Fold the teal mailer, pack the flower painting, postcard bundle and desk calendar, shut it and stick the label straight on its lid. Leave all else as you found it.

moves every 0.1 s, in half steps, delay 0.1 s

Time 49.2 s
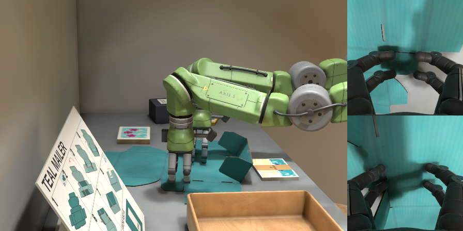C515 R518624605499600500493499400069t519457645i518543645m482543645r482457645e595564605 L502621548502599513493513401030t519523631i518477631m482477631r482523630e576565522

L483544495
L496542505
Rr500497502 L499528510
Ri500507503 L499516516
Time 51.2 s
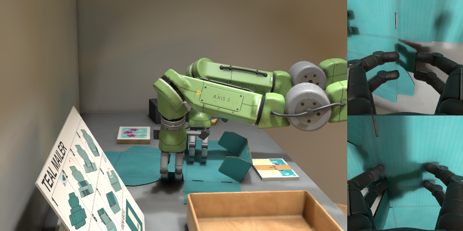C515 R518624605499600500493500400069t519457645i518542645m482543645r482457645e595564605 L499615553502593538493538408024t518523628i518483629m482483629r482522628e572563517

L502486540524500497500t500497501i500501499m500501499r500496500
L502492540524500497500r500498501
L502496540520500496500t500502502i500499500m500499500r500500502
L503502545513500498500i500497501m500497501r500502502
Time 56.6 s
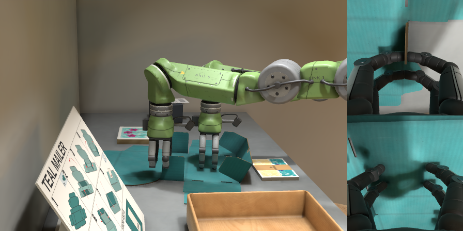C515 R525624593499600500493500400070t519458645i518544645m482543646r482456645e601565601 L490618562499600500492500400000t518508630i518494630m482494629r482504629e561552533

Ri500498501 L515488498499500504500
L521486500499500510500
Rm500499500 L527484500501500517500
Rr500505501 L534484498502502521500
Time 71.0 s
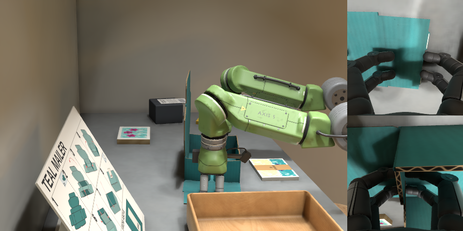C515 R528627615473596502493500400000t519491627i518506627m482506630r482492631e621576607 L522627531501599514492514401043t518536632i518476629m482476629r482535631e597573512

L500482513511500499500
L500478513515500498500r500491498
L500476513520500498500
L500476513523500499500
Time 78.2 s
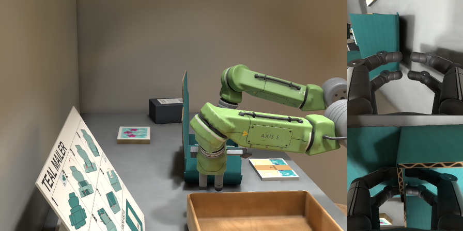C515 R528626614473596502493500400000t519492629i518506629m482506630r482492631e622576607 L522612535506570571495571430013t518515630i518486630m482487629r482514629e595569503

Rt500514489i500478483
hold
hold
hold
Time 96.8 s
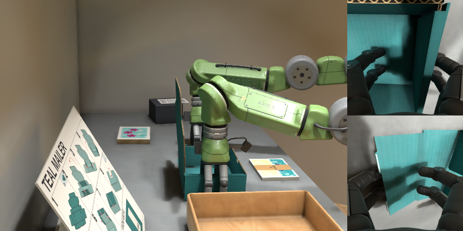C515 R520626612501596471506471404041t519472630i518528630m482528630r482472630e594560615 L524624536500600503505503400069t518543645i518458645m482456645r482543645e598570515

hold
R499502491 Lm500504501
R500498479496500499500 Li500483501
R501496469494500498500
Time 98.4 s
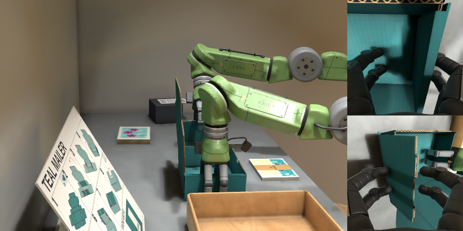C515 R521602586503581441505441419048t519467631i518531631m482531631r482468631e595554613 L524624536499600503505503400072t518543645i518455645m482457645r482543646e598570515

R500494458516500501500r500501500 Li500487501
R499502462519500500500t499502500
R500506466521500500500r500501500
R501510469525500501500 Li500488502r500501501
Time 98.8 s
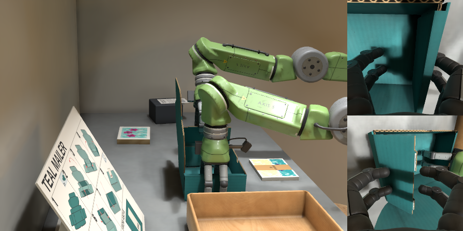C515 R522601578503588453505453412046t518469630i518531631m482531631r482468631e596553606 L524624536499600504505504400072t518543645i518455645m482457645r482543645e598570515

R501516471527500502500 Lm500501501
R501522471527500502500t500501500r500502500 Li500489502
R500528473527500502500
R501534477527500500500t501501500
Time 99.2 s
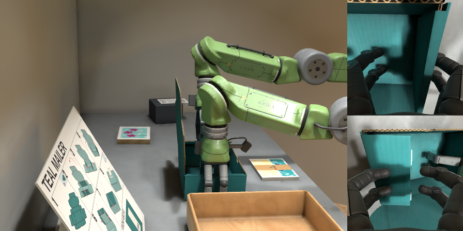C515 R522604572501596471505471404046t518469630i518531631m482531631r482468630e597553600 L524624536499600503505503400071t518543645i518456645m482458645r482543645e598570515

R499536483525498501500 Li500489501
R499540489521500500500 Li500490501
R500542494516500501500
R502518501500500500500t500500501
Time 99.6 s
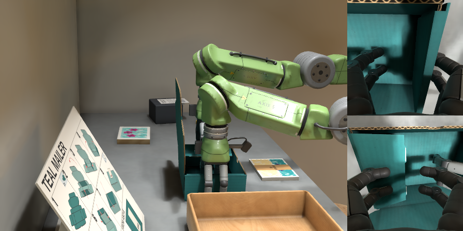C515 R522611569500599489506489401046t519469630i518531631m482531631r482470631e596555594 L524624536499600503505503400072t518543645i518455645m482457645r482543645e598570515

R501472509478500497500t500502501i500499500m500499500 Li500491501
R498438535461500498500t500507501i500493500m500494500r500506500
R495432563451500497500t500513500i500488500m500488500r500512500 Li500492501
R494444588445500495500i500488500m500488500r500512500 Lm500501501
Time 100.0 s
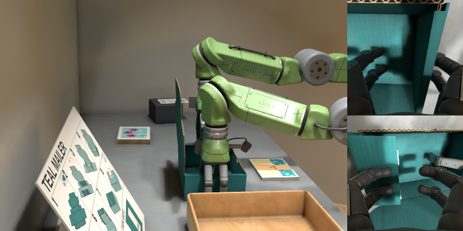C515 R522603573501596472506472404038t519474631i518528631m482528631r482472631e597553598 L524624536499600503505503400072t518543645i518455645m482457645r482543645e598570515

R491460602441500494500t500505500i500496500m500492500r500507500 L504526501492498498500i500493502
R490478612447500496500t500501497i500490495m500491495r500509495e476492585
R490500618459500498500t500508494i500482489m500482489r500517490e471504581 Li500493502e501510504
R493526609473500498500t500514491i500475484m500477485r500523485
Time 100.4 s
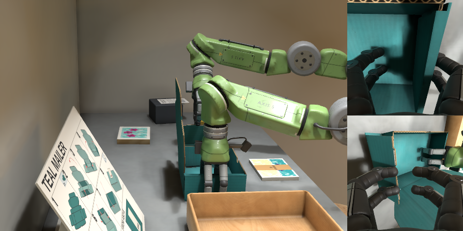C515 R521595594503578438505437422019t519482629i518517629m482516629r482484628e594549614 L523624536499600503505503400071t518543645i518456645m482458645r482544645e597570515

R493548590484500499500t500497503i500503504m500503504r500497504 L505526497m500499500
R494566559492500500500t500495505i500508508m500507507r500493507 Li500493501
R498576527i500512509m500510507r500490507
R501560504 Lm500498500
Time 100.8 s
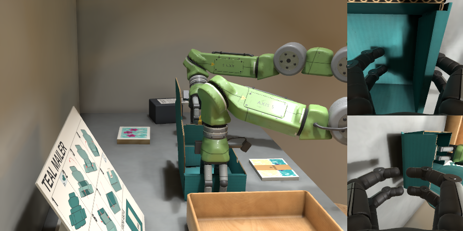C515 R520606610504570428504428430011t519484630i518511629m482512629r482488629e588552626 L523624536500600503505503400071t518543645i518456645m482458645r482544645e598570515

R501530496 Lm500498501
R499508497i500502500 Li500494502r500499500
hold
R499502497 Lm500498501
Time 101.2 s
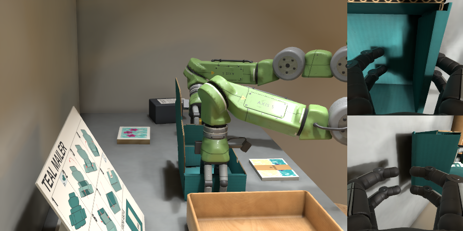C515 R520612611504570429504429430016t519484630i518516631m482516630r482484631e588555627 L523624536499600503505503400071t518543645i518456645m482458645r482543645e597570515

R501508477t500495500i500506500m500506500r500494500 Li500495502
R503516444t500493500i500507500m500507500r500493500
R503512423 Lm500497501
R504500421
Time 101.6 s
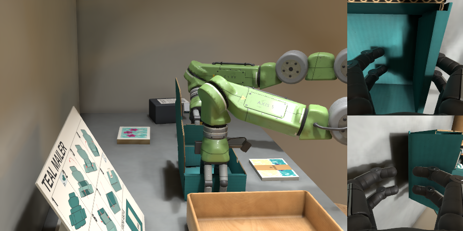C515 R521614603504571429504429429026t519479630i518521631m482521630r482479631e589558624 L523624536500600503505503400071t518543645i518456645m482458645r482543645e598570515

R503492430502500501500i500502500 Li500495502
R503490436506500500500 Li500496502
R503494444509500499500i500501501m500501501
R502500454512500502500 Lm500496501
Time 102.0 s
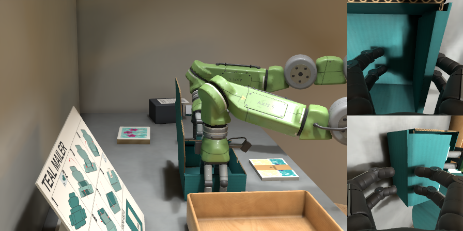C515 R521612589504573432504432427030t519477630i518523630m482523630r482477631e593560616 L523624536499600503505503400071t518543645i518456645m482458645r482543645e597570515

R502506467523500501500i500501501
R500510481535500501500
R497512491543500509500 Li500497503r500499501
R496514492545502518500m500500501
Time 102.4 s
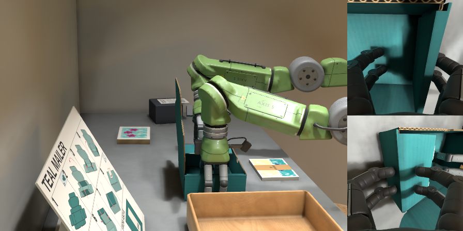C515 R521613583502585448505448415031t519477630i518524630m482523630r482477631e596561610 L523624536499600503505503400071t518543645i518456645m482458645r482543645e597570515

R495514494544504526500i500500501 Lm500496502
R493514496542506532500m500499500 Li500498502m500496501
R490518497537508537500i500499501 Lr500499500
R490520499534508540500
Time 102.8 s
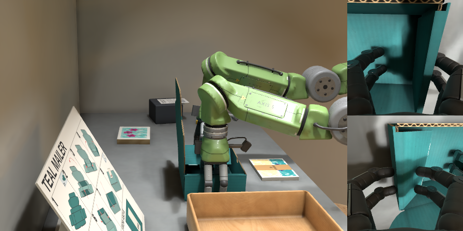C515 R520616583482596477509479403032t519477630i518525631m482523631r482477631e605566603 L523624536499600503505503400071t518543645i518456646m482457646r482543646e597570515

R492522500526508544500t500501501
R494522500519510548500t500500501m500499500 Li500499501
R495520503512508548500t500503499i500494498m500495498r500505498
R498518506505502545500t500508496i500487494m500487494r500512495 Lm500497500
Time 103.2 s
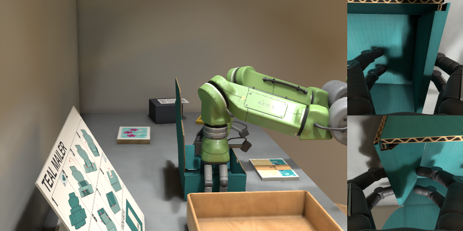C515 R518619583452587495506498400032t519476631i518525631m482522631r482477631e620577600 L523624536499600503505503400071t518543645i518455646m482457646r482543646e597570515

R500516508499500535500t500513493i500479489m500480489r500520490 Li500500501
R500516508499500523500t500515492i500477486m500479487r500523486
R500514506t500512494i500479489m500487492r500520488
R500514506t500511496i500481491 Li500500502r500499500
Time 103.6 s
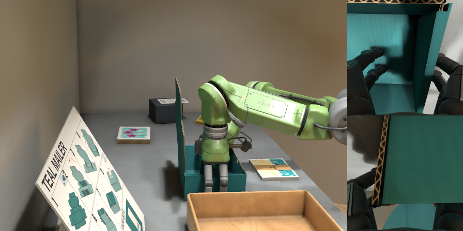C515 R517620584434575496506500400020t519482627i518518627m482511625r482483629e633583602 L524624536499600503505503400071t518543645i518456645m482457645r482543645e597570515

R500514508m500488494
R500514508i500486493r500517489
R501512504500500500500t500511497i500486493m500484493r500519489 Li500501502
hold
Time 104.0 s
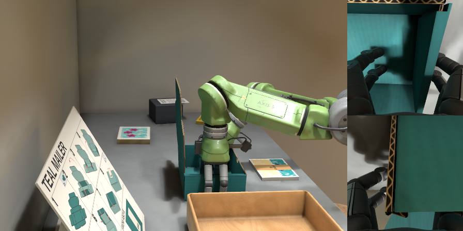C515 R517620585433574496506500400006t519487626i518509625m482509624r482487627e633583603 L524624536499600503505503400071t518543645i518456645m482457645r482543645e597570515

Ri500485492m500483492r500519489
Ri500484490m500482490
Rr500519487 Li500502502
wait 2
R499520502t499509496i500485490m500485491r500518488
R499526502t499507498i500488492m500487494r500515491 Li500503502m500498501
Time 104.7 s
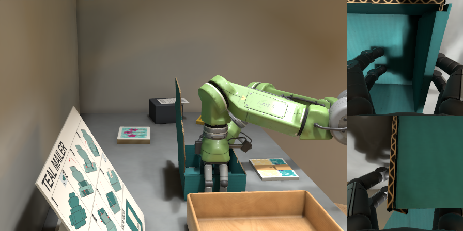C515 R517620586433574496506501400005t519488627i518509626m482509626r482488629e634583603 L524624536499600503505503400071t518543645i518456645m482457645r482543645e597570515

R499536504t500505499i500489494m500489495r500513493
R499544504i500491495m500490496r500511494
R499550504t500505498i500493498m500492498
R501552504i500494498m500493498r500510494 Lr500501500
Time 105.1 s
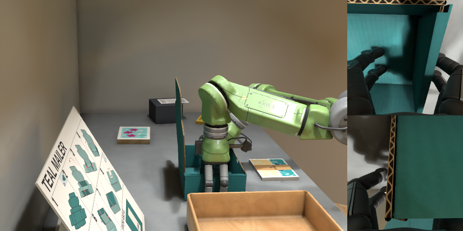C515 R517621585432573496505500400005t518488628i518509625m482509626r482487629e634584603 L524624536499600503506503400071t518543645i518456645m482457645r482542645e597570515

R501542504t500504498i500495499r500510495 Li500503502
Rm500493498r500509496
Li500503501
R501538503m500494498
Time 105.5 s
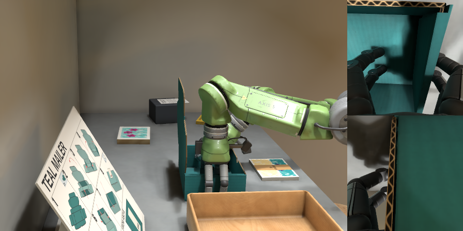C515 R517623586432574496505500400005t518488628i518509626m482510626r482488628e634584603 L524624536499600503506503400071t518543645i518456645m482457645r482543645e597570515

R501534503t500502499i500496499m500495498r500506497 L504520499t500503502i500501503m500494502r500503501
R501520503t500501500i500499500m500498500r500502500 L504486499t500508501i500494503m500487501r500510501
R501504503t500499500i500501500m500501500r500500501 L503448499t500513501i500486503m500479501r500514501
R501498503t500499500r500499500 L498414499t500516500i500481500m500481499r500517500
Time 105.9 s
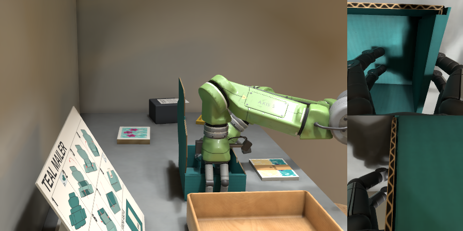C515 R517623586433574497505500400006t518488628i518510627m482510627r482488628e633584603 L524623536500600502506502400075t518546646i518455647m482453647r482546646e598570515

R499496502t500498500i500502500m500502500r500498500 L504406495t500517500i500480498m500485499r500517500
R502494501t500497500i500502500m500502500r500497500 L509418471t500518500i500482498m500487500r500518500e498468493
R502490501499500496500t500494501i500507501m500507501r500494501 L513436443t500512501m500491500e504488487
R501486498502500482500t500488502i500514502m500513502r500488501 L516460423e508498480
